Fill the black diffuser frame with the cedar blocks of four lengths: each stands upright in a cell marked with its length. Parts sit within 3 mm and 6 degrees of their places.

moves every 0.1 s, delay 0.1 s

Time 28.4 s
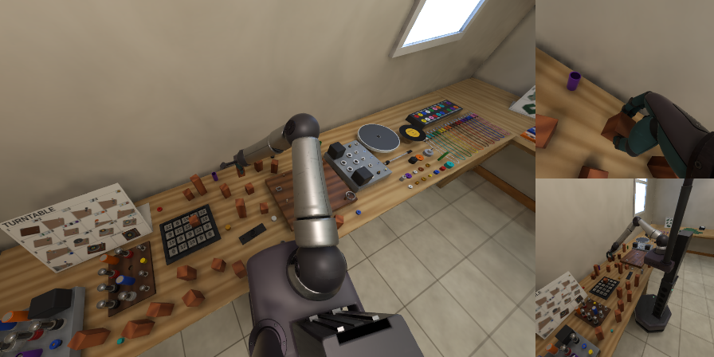C555 R463702406500600500461500592035t515520624i524570625m506570625r490540558l479540552e527586349

R476473438500498500500e494472486
R475481435500498500500e492480489
R475488434500498500500m500489496r500502499l500501499e489487492
R474492433500498500500e484491493
R474495433500497500500e480494494
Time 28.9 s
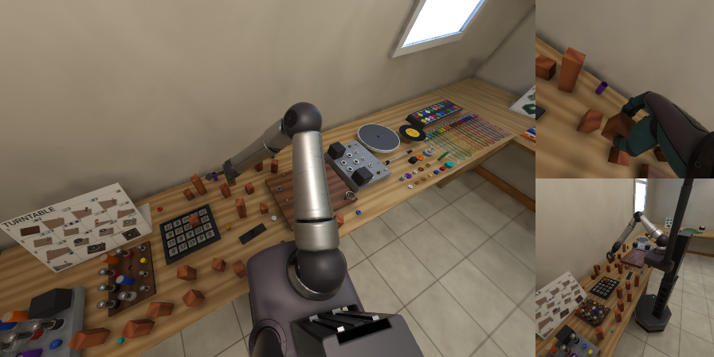C555 R452691380500600501459499591035t515520624i524570625m507570625r490542556l478541551e525574343

R474497433e476497494
R475499433500498500500e472499494
R474501432500498500500e468504495
R474504432500498500500e465507495
R474507432500498500500e461512495
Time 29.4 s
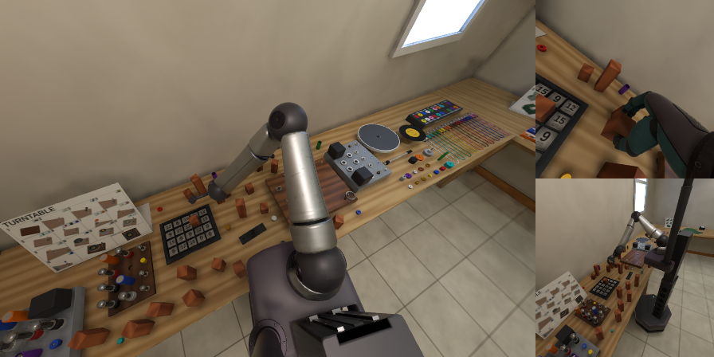C555 R442690354501600501456499590035t515520624i524570625m507570625r490543556l478542551e515573341

R475512434500498499500e457517494
R476518436500498499500t502519496m499489496
R478528441500498500500
R482536449500498500500
R488538464
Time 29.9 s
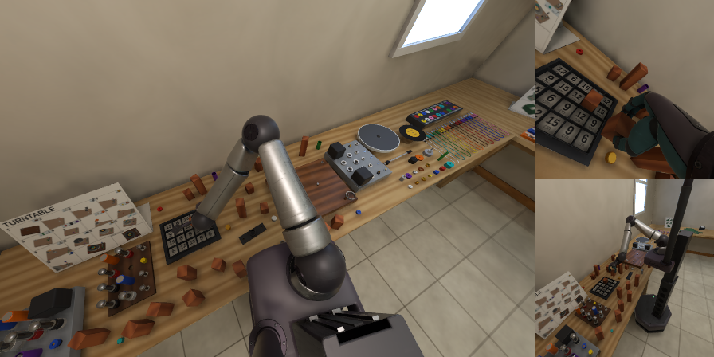C555 R432697329501600501454499589035t516520624i524570625m506569625r490543556l478542551e498580339

R493535478500499500500
R497524489
hold
hold
hold
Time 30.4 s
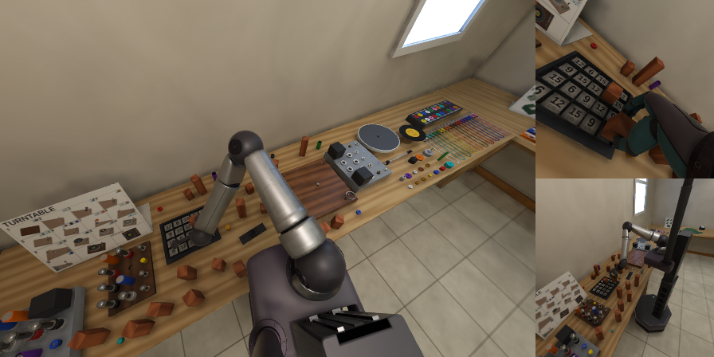C555 R429708321501600501453499588035t516520624i524570625m506569625r490543556l478542551e488591337

hold
R502504499500499500500
R502509499500498499500
R502514499e497513502
R502517499e497517503
R502518500
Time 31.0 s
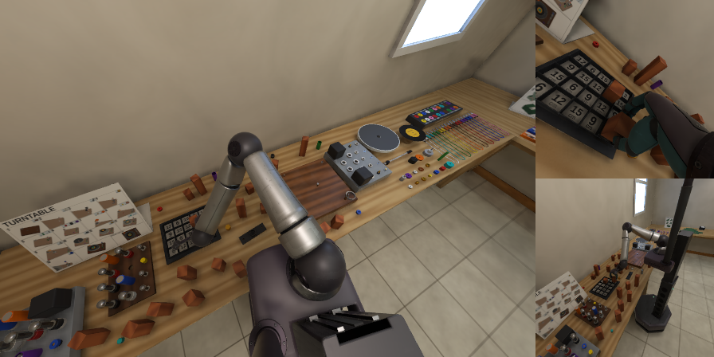C555 R429711321502600501451500587035t516520624i524570625m506569625r490543556l478542551e487593337

R502516500
R501511499
hold
R501502499
hold
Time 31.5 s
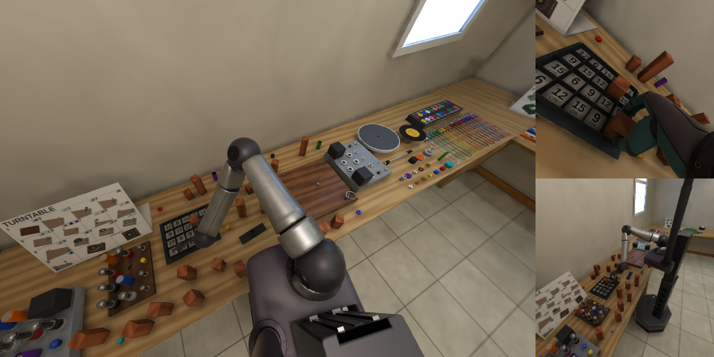C555 R429716321502600501451500587035t516520624i524570625m506569625r490543556l478542551e486598338

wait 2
R501499499t500515497i499493499m500492497
R501498499t500505499i500498499m500497499
Rt500499500i500501500m500501500
Rt500497500i500503500m500503500
Rt500496500i500505500m500505500
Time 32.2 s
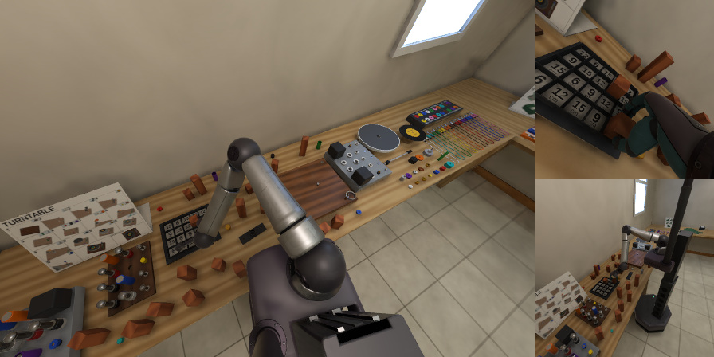C555 R429716321502600501451500587038t516518624i524571625m507571625r490543556l478542551e486598338

Rt500485500i500517500m500518500r500500503l500499503
Rt500488500i500515500m500516500r500499504
Rt499493500m500510500r500498507l501498506
Rr500499504l500499503
R501496500r500501503
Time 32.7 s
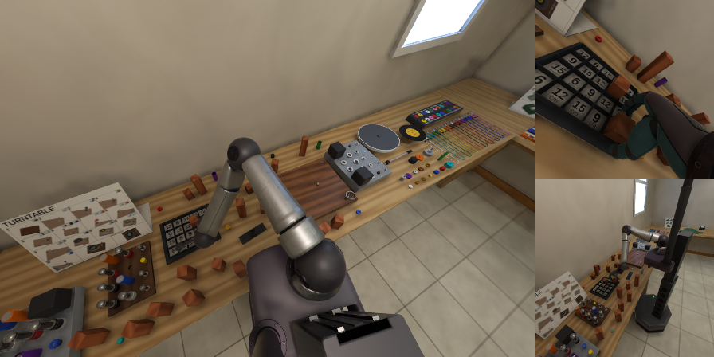C555 R429716321502600501451500587067t516505624i524587625m507588625r490541560l478540554e486598338

R501487500r500500502l500500502
R502473500
R505457501500501500500
R511445505501502501500r500499502l501500502e524454498
R522441510500504501500e535449499
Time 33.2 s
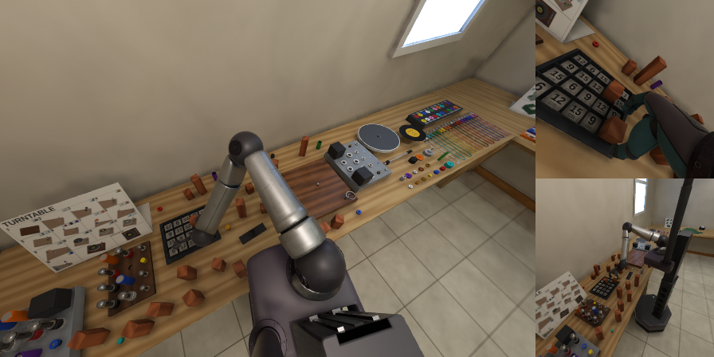C555 R430707322502600501452500587067t515505625i524588625m507588625r490541564l478539558e488592338

R534444516500505500500e545448500
R545452522500505500500e552450499
R554461526500505500500e557455498
R560470529500506500500e559461497
R563477530499506500500e560466495
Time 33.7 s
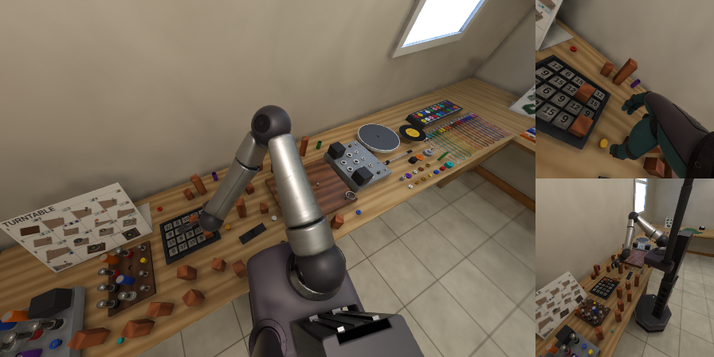C555 R444688329501600501457499590067t515505625i524588625m507588625r490540566l479539559e505572337

R564483531499506500500e559471493
R565488532500506500500e558475491
R566493532500506500500e557480489
R566498532500507500500e555486490
R566505532500507501500
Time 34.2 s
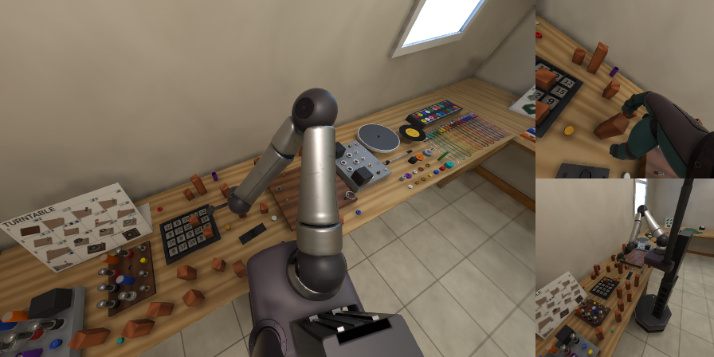C555 R469682342501600501465500594067t515505625i524588625m507588625r490540566l479539559e529561335

R563515531500506501500
R558529528500506501500
R549542524500506500500e539539522
R538553518500506500500e531554530
R527557512500505500500e522560531
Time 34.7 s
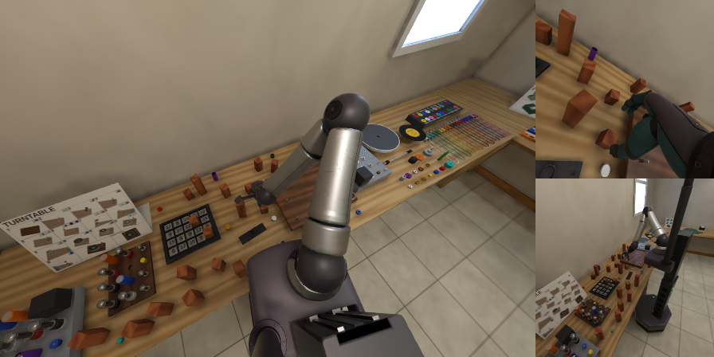C555 R492692355500600500473500596067t515505625i524588625m507588625r490540566l479539559e548564336

R516551506e513556527
R508540502500502500500
R504524499
hold
hold
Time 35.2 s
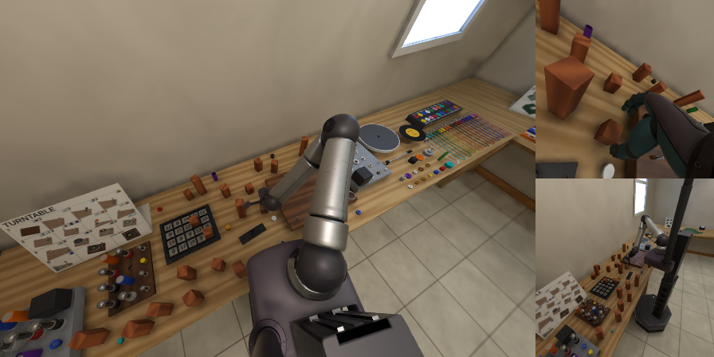C555 R497709357500600500477500597067t515505625i524588625m507588625r490540566l479539559e553584346

hold
hold
R500507500t500503500i500496500m500496500
R499515499t500504500i500495500m500495500
R499522499t500504500i500495500m500495500
R500525499t500504500i500495500m500495500
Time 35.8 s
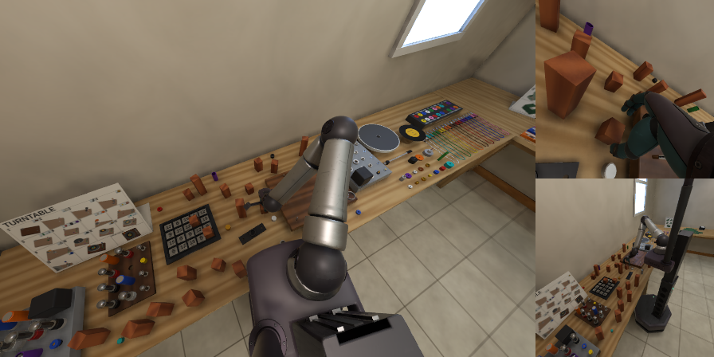C555 R497711357500600500477500597062t515508625i524585625m507585625r490540566l479539559e553587347

R501522499t500504500i500495500m500495500
R501517499t500504500i500495500m500495500
R500510499t500504500i500495500m500495500
Rt500504500i500495500m500495500
Rt500504500i500495500m500495500
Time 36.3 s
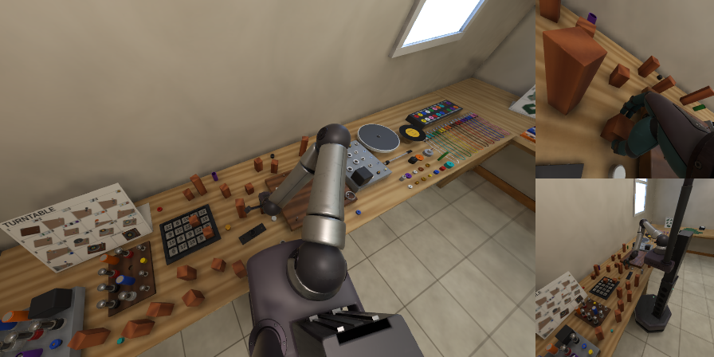C555 R497719357500600500477500597049t515513625i524577625m507577625r490540566l479539559e552595350

Rt500504500i500495500m500495500
Rt500505500i500495500m500495500
Rt500505500i500495500m500495500
Rt500501500i500499500m500499500
Rt500508498i499497499m500497498r500500499l500500499
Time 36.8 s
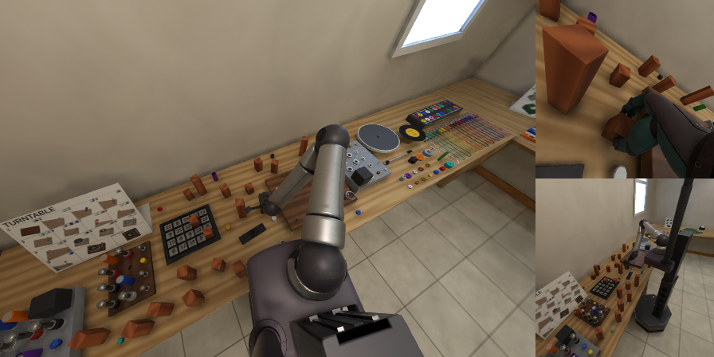C555 R497720357500600500477500597037t515518625i524570626m507570626r490540566l479539559e552596350

Rt501515497i499494498m499494497r500500497l500500497
Rt502520496i499491498m499491497
Rr500500497l501500497
Ri499490498m500491497r500500497
R501498499t501519496l501501498
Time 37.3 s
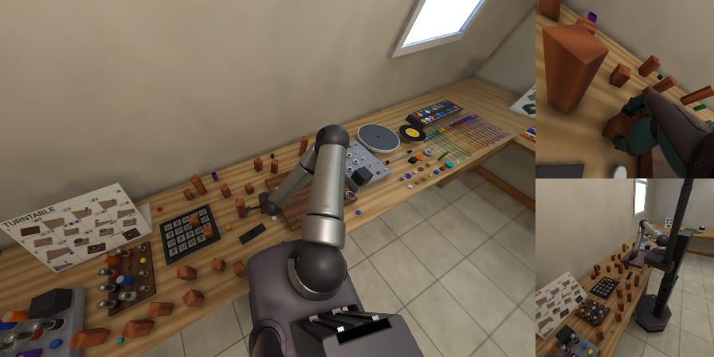C555 R497720357500600500477500597035t515520624i524570625m506570625r490540563l479539556e552596350

R501490499r500500497l500500498e504493497
R501479499
R500462499i499491498r500500497l500500498
R499447499
R496437497500499500500e498433471
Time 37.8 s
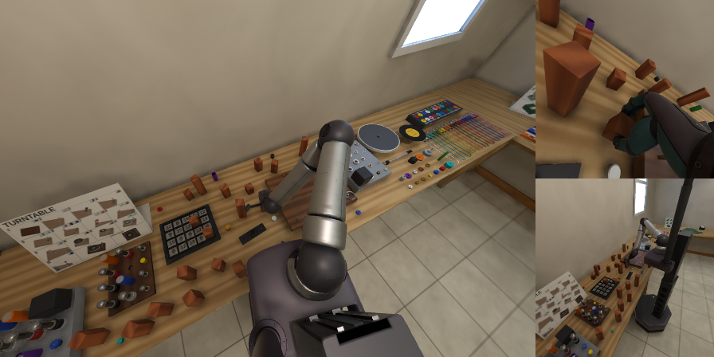C555 R497713357500600500477500597035t515520624i524569625m507569625r491540558l479540553e553591348

R492432495500498500500r499501499l500501499e495428464
R484432492500497501500
R476434489500496501500
R465441484500496500500r500501499l500501499
R456450480500496500500
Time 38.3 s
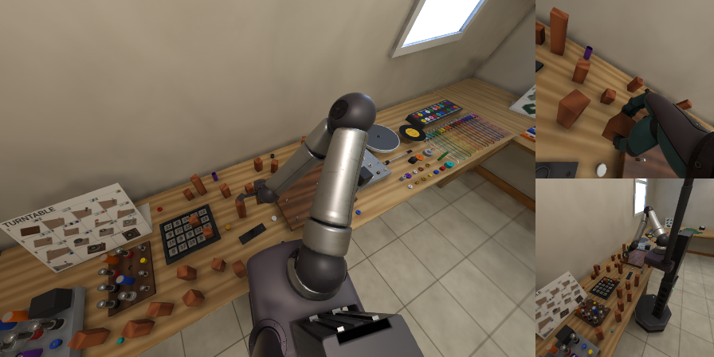C555 R491686355500600500474500597035t515520624i524569625m507569625r490541557l479541552e550563335

R446462477500496500500e461470475
R440473475500496500500r500502499
R436485474500496501500
R435494473500495501500
R434502472500495501500e451517515
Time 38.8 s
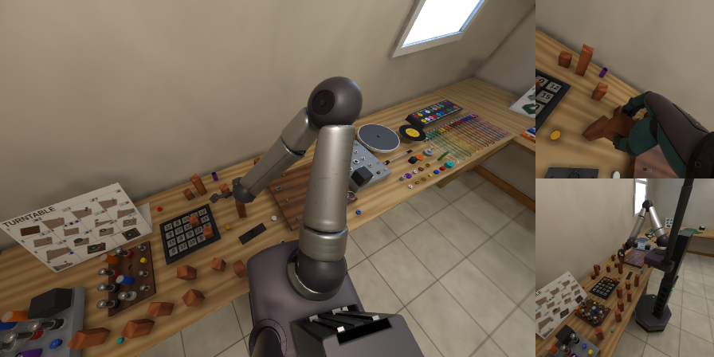C555 R469674346500600500469499595035t515520624i524569625m507569625r490543556l478542551e534550325

R434506472500496500500e449523516
R435509472500496500500
R435511472500496500500
R435512472500496501500
R435513473500496501500
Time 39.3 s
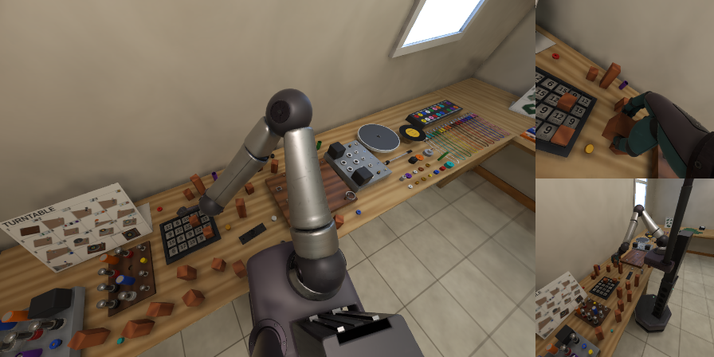C555 R443677335499600500463500593035t515520624i524569625m507569625r490543556l478542551e514559330

R436516473500496501500e447533501
R437518473500496501500e447536498
R438521473500496501500e448538495
R439524474500496500500e448539491
R441529475500496501500e449542488
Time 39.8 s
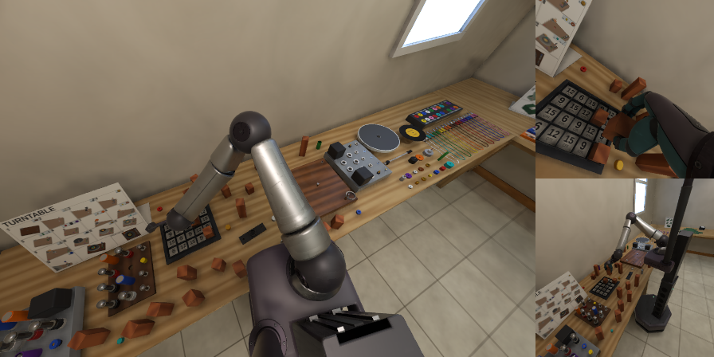C555 R417684325499600500458500591035t515520624i524569625m507569625r490543556l478542551e493572331

R444534477501496501500e451546486
R451543480501496501500
R460548483
R473547488500497501500
R485539493
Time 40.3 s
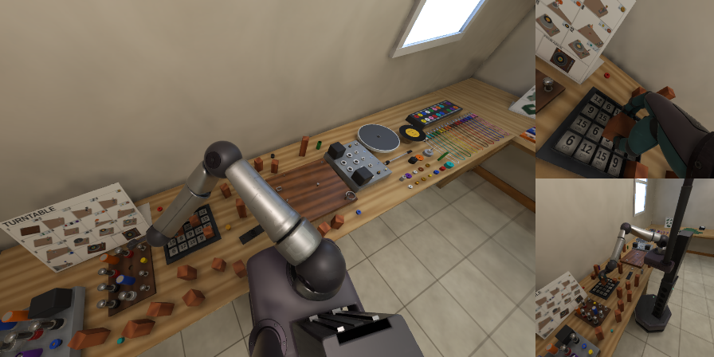C555 R397700317499600500454499589035t515520624i524569625m507569625r490543556l478542551e474590325

R495526497
R499513498
hold
hold
hold
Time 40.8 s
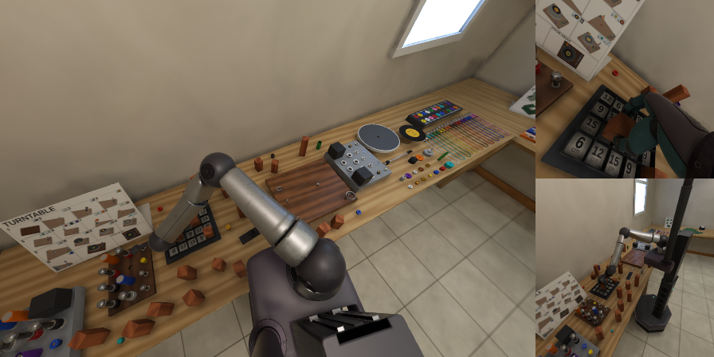C555 R394708316498600500453499588035t515520624i524569625m507569625r490543556l478542551e469598323

hold
R501504499500501500500
R502509498
R502514498
R502516499
R501517499
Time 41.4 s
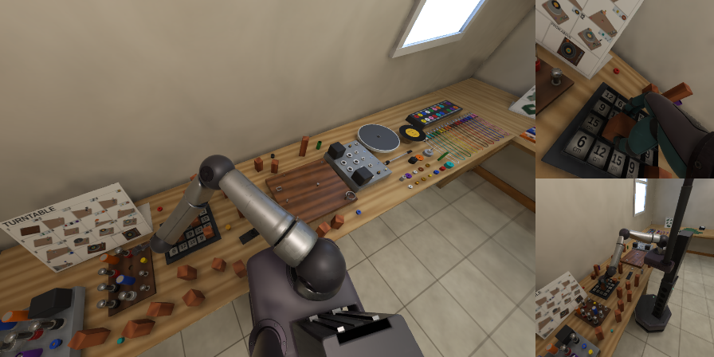C555 R394712316498600500453499588035t515520624i524569625m507569625r490543556l478542551e468600323

R502516499
R501511499
hold
hold
hold
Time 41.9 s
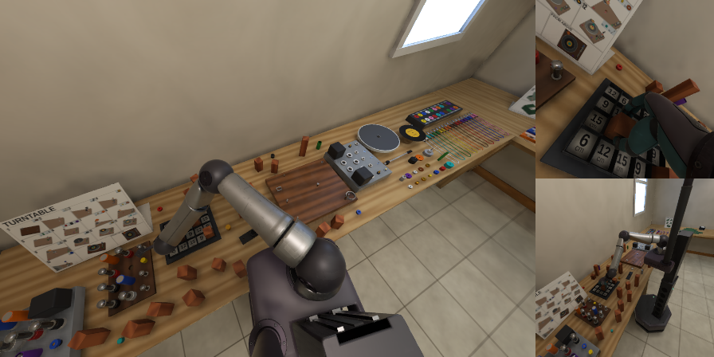C555 R394717315498600500453499588035t515520624i524569625m507569625r490543556l478542551e467604322

Rt501514497i499493498m500493498
R501498499t500505500i500498500m500498500
Rt500499500i500501500m500501500
Rt500497500i500503500m500503500
Rt500495500i500505500m500505500
Rt500485500i500518500m500517500r500498504l500498504
Rt500489500i500515500r500499504l500499503
Rr500498507l501498506
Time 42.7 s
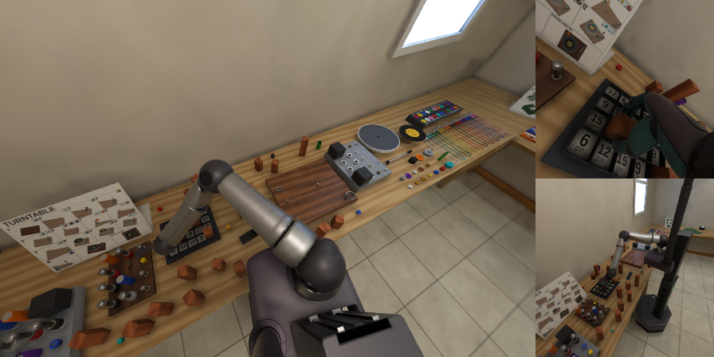C555 R394717315498600500453499588051t514512625i524578626m507578626r490542557l478541552e467604322

hold
R501495500t501500500r500500503l500500503
R501486500r500500502l500500502
R501474503500500499500r500500502l500500502
R500460508501499498500
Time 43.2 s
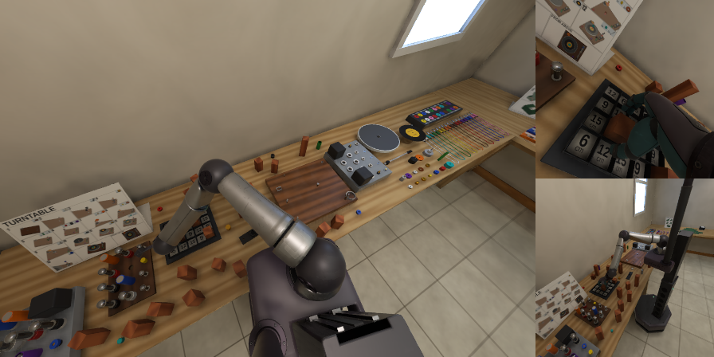C555 R394715315498600500453499588068t515505624i524588625m507588625r490541564l478540558e467603322

R499456520502497496500r500500501
R498462537503496494500
R496474552504494493500e515491513
R495488563505494492500
R494497567505493491500
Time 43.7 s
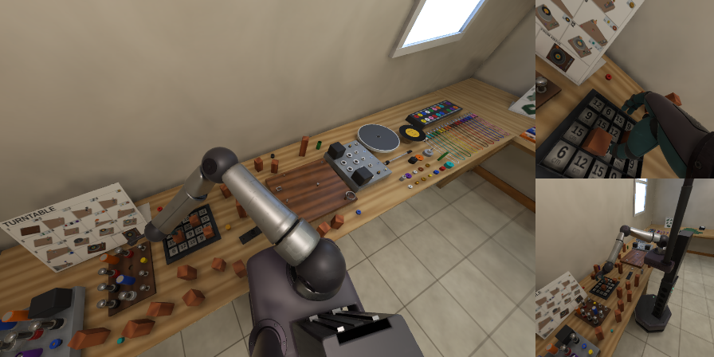C555 R393701326504600503450499587067t515505624i524588625m507588625r490541565l479539559e472594325

R495505568506493491500
R495509567506492491500
R495511567507492491500
R496513567506493491500
R496513566506493492500
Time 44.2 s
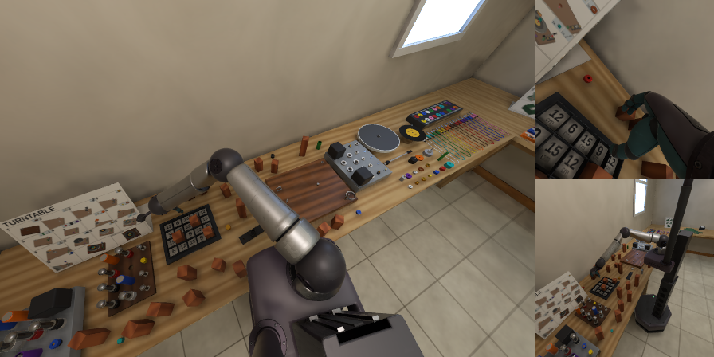C555 R390703352516598511442500581067t515505624i524588625m507588625r490541566l479539559e474601329

R496513561506494494500
R497512550505495496500
R499510535504497497500
R500506519
hold
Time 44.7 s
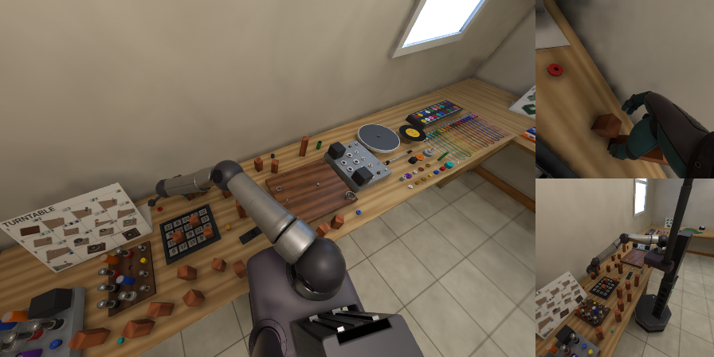C555 R389708375523595519435501576067t515505624i524588625m507588625r490541566l479539559e473614329

R501500502
hold
hold
hold
R501506499500499500500t500505500i500495500m500495500
R500514498
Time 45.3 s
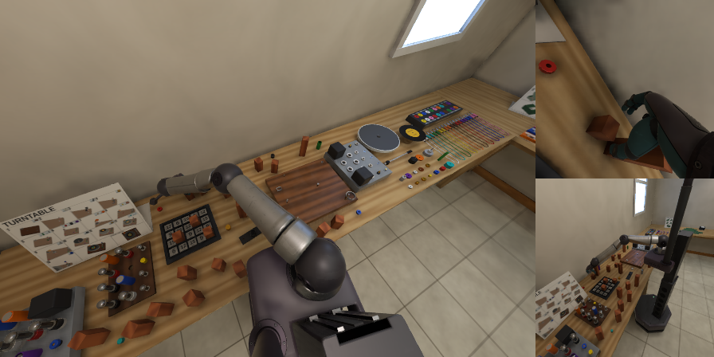C555 R389709378524595520435500576067t515505624i524588625m507588625r490541566l479539559e472616329

R500522498i500495500m500495500
R501525498t500504500i500495500m500495500
R501521498t500504500i500495500m500495500
R502516499500500501500t500504500i500495500m500495500
R501509499t499504500i500495500m500495500
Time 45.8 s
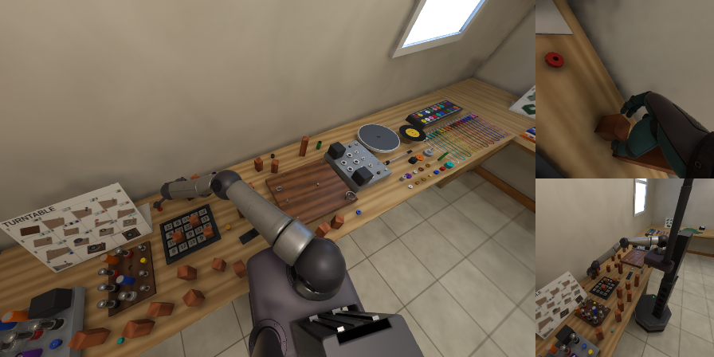C555 R388718377524595520435500576051t516513624i524579625m507579625r490541566l479539559e471622327

Rt499504500i500495500m500495500
Rt500504500i500495500m500495500
Rt500504500i500495500m500495500
Rt500505500i500495500m500495500
Rt500505500i500495500m500495500
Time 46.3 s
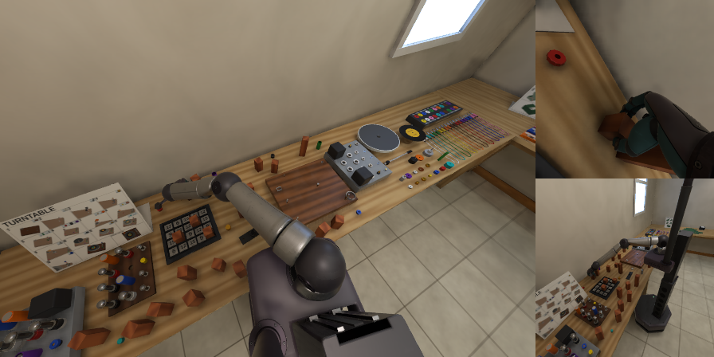C555 R388720377523595520434500576038t515518625i524571626m507572625r490541566l479539559e470624326

Rt500502500i500499500m500499500
Rt501509499i499496499m499497499r500500499l500500499
R502499499t501516497i499493498m499494498r500500497l501500497
Rt502520496i499491498m499491497
Rr500500497l501501497
Rt502520495i499489497m500490496r500500497
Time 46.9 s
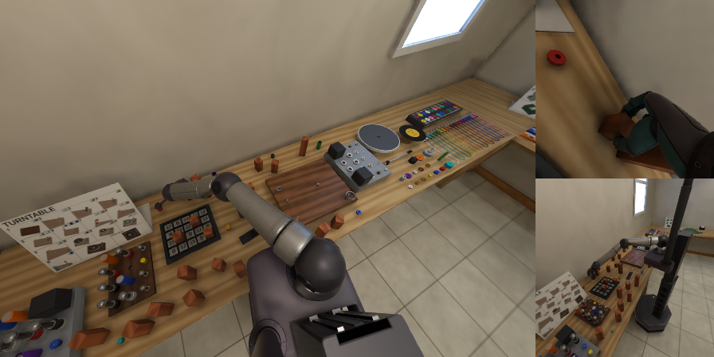C555 R388720377523595520434500576035t515520625i524570625m506570625r490541563l479539557e470624326

Rl500500498
Rm500490497r500500497l500500498
hold
R502498499r500501497l500501498
hold
hold
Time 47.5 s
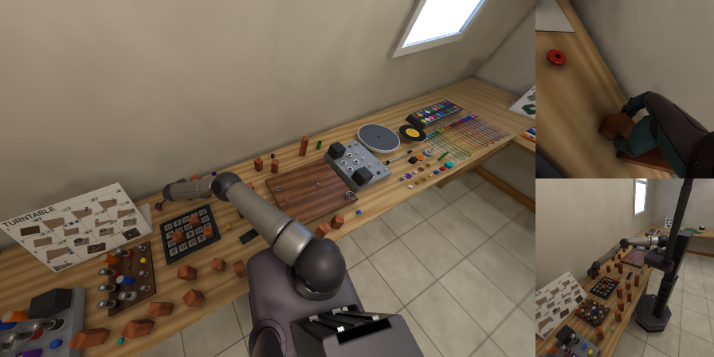C555 R388720377523595520434500576035t515520624i524569625m506569625r491541558l479540553e471624326

Rr499501499l500501498
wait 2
R501489499
R501479497
R500467487500503500500
R498461475500505500500
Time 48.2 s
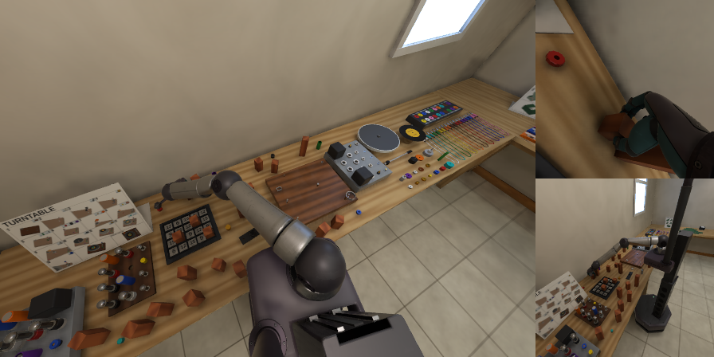C555 R388717377523595520434500576035t515520624i524569625m506569625r490542557l478542551e471622327

R496463458501507500500
R494470445501509500500
R493481437501510500500
R492489433500510500500
R493496432500510500500
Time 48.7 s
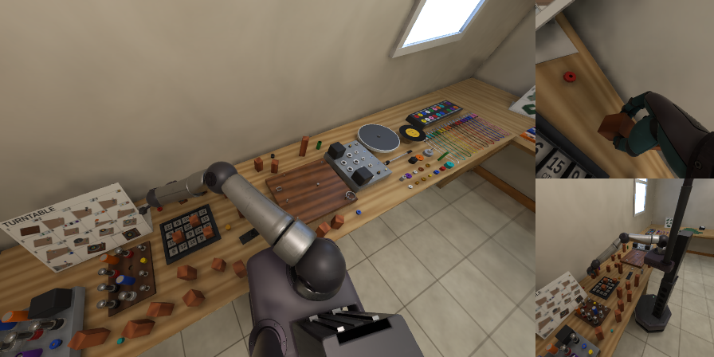C555 R387706364524595519441499581035t515520624i524569625m506569625r490542557l478542551e468609324

R493502434500509499500
R495507447501507499500
R497512461500505500500
R499511478500503500500
hold
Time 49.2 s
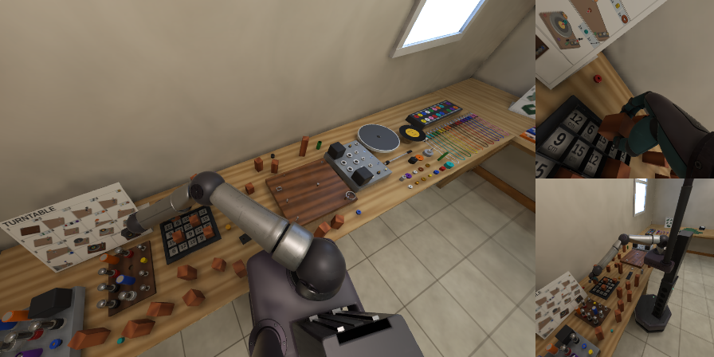C555 R384706339527595516451499587035t515520624i524569625m506569625r490542557l478542551e461609314

hold
hold
hold
R501504498500501500500
R501510497
